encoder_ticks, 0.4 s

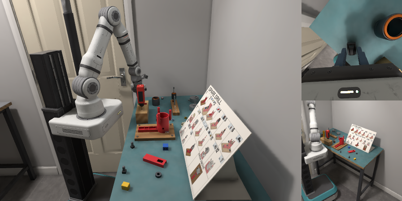R joints -68 28 133 -2 10 3, 219 383 42, 7 15 -99, 92 -40 0, 30. Torso joints 535. Camera 667 -790 564, -28 88 -39, 96 28 -5
1279,2368,3560,2028,2156,2081,30,535

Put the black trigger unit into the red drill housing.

1279,2371,3559,2022,2154,2094,9,535
